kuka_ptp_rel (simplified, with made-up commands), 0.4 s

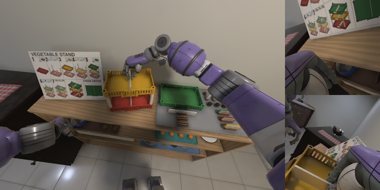R joints 80 25 -62 74 106 -63 -49, 520 32 197, -2 32 -95, 8 95 31, 0, tips 14 39 124, 22 52 126, 7 54 125, -10 43 55. L joints 74 84 -103 137 17 -76 114, 305 345 42, 0 0 -100, -77 -64 0, 26, tips 15 -26 124, 24 -67 125, 6 -67 126, -10 -40 66. Torso joints 517. Base. Head -4 50. Camera 107 -6 528, 64 -5 -76, -7 -100 0

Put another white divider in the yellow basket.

R: PTP_REL {A1 5.59, A2 -3.95, A3 -5.59, A4 -1.72, A5 -6.70, A6 -4.04, A7 7.45}
R: GRIP(0.1)
L: PTP_REL {A1 0.00, A2 -0.02, A3 0.00, A4 0.04, A5 -0.01, A6 -0.06, A7 0.02}
L: GRIP(26.0)
